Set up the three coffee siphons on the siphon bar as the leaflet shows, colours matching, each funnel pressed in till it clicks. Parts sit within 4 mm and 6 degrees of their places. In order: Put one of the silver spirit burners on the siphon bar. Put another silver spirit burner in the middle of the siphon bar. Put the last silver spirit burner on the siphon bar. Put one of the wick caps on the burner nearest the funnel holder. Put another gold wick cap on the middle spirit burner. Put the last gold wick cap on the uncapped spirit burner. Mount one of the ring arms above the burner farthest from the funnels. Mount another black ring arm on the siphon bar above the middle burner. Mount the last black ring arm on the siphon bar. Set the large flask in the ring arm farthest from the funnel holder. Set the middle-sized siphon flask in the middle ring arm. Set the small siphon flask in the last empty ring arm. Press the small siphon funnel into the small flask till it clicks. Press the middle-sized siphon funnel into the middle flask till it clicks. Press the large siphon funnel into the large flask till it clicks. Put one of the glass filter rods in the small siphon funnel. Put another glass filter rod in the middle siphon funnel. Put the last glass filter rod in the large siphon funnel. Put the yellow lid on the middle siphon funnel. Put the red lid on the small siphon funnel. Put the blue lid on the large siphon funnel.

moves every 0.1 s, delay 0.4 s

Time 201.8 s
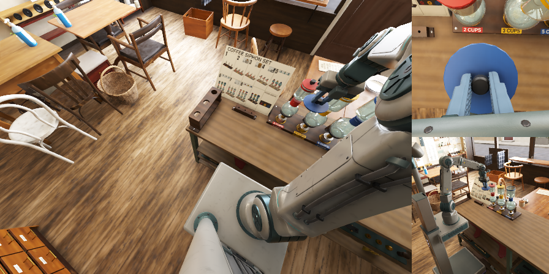C563 R614606343508598517591500458021e555518270

R549474496500503500500
R550475497500502500500
R551477499500502500500
R551479500500502499500
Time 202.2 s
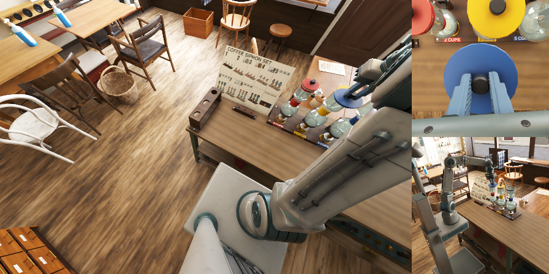C563 R634595340509598517589500454021e560521276

R552486501500502499500
R551495503501502499500
R543511504
R532523503
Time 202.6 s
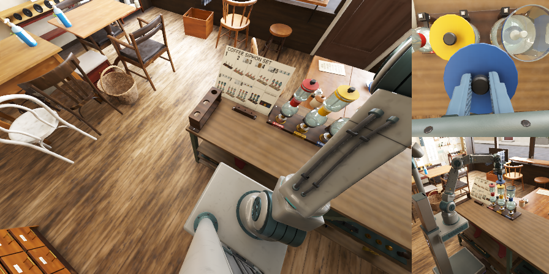C563 R655585339509598516587500451021e571527285

R517525502
R506521501500500500500
R501512499
hold
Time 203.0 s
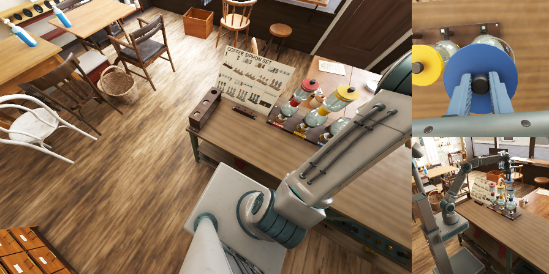C563 R676587340510598517586500449021e591539293

R500500500
hold
hold
hold
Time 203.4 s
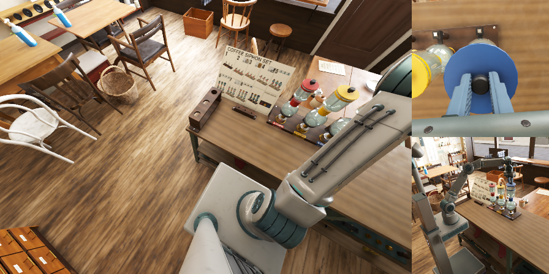C563 R678593340510598517586500449021e592541294

R500506499
R501513499e497502505
R501516500
R500514500
R500511500
R500508500
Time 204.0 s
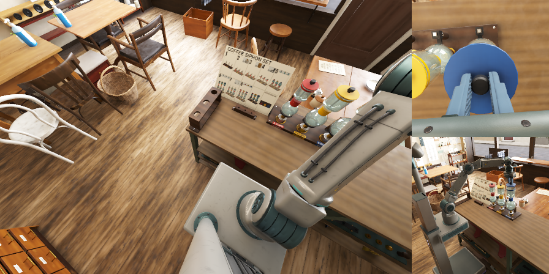C563 R678594340510598517586500449021e592541294

R500505501
hold
hold
hold
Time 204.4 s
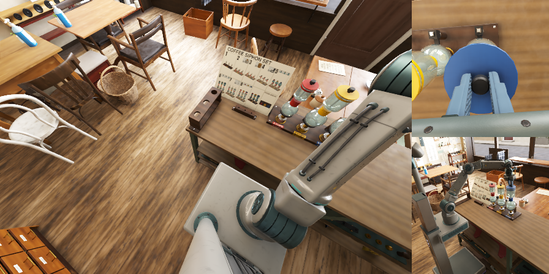C563 R678600340510598517586500449021e591541296

R500501500500500500515
hold
hold
hold
R500498500
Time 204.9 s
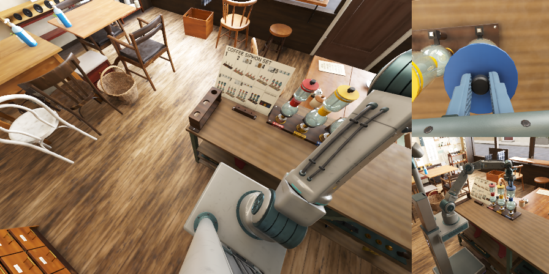C563 R678601340510598517586500449021e591542296

R500492500
R500484499
R495476498
R488472497
R474474495
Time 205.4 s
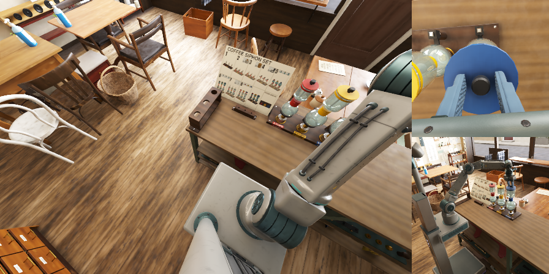C563 R678601340510598517586500449036e591542296

R462480493
R453486491
R451491490
R451493490
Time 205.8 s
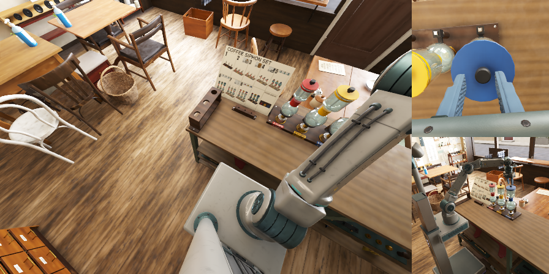C563 R675591339510598517586500449036e587537293

R451494490
R454495491
R460497491
R471500493
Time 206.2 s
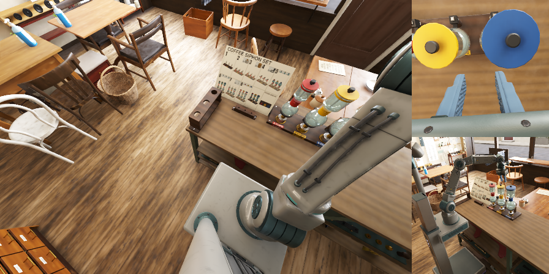C563 R656586335510598517586500449036e570525282

R480503496
R490503499
hold
R500500500500501500500
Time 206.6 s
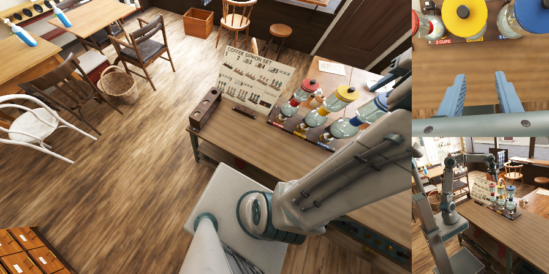C563 R637584332510598517586500449036e560519269

hold
hold
hold
hold
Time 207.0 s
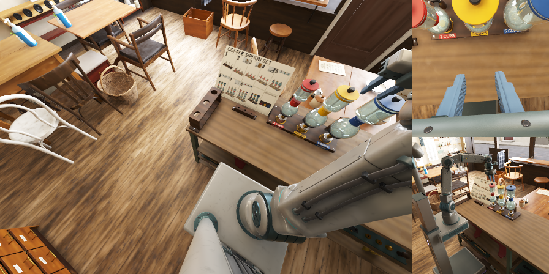C563 R634585331510598517586500449036e559518267

hold
hold
hold
hold
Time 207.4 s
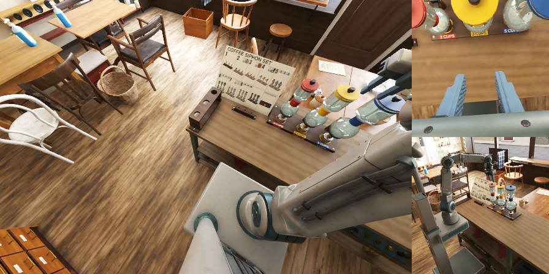C563 R634585331510598517586500448036e559518267

hold
hold
hold
hold
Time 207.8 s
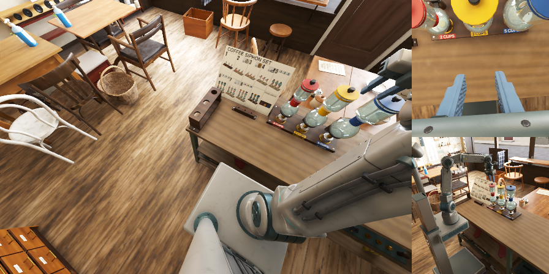C563 R634585331510598517586500448036e559518267

done
